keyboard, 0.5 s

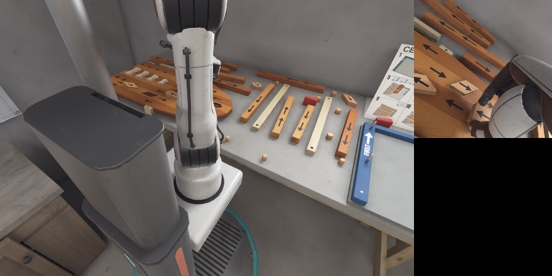R -26 472 852, 0 100 0, 57 0 82, 18, tips 21 37 176, 22 89 178, 9 64 89, -15 61 79, -31 59 72. Base. Camera 1409, -1 69 73, 100 1 0

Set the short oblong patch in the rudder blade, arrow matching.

> d5 f1 s2 x15
